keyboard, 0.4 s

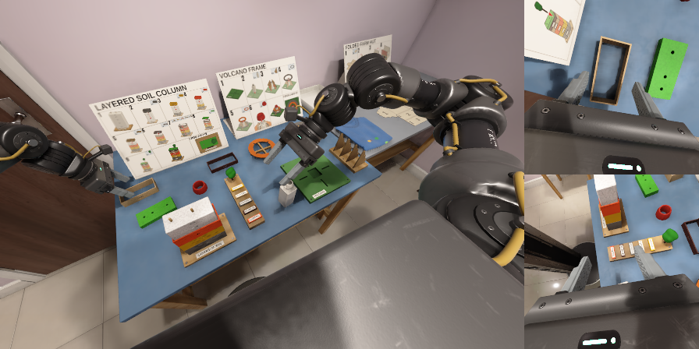R 38 366 301, -62 71 -34, -48 -1 88, 74. L -489 525 355, 29 94 20, 58 -1 -81, 74. Base. Head -25 52. Camera 593, 0 79 62, 100 0 0

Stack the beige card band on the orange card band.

L> a1 f1 w1
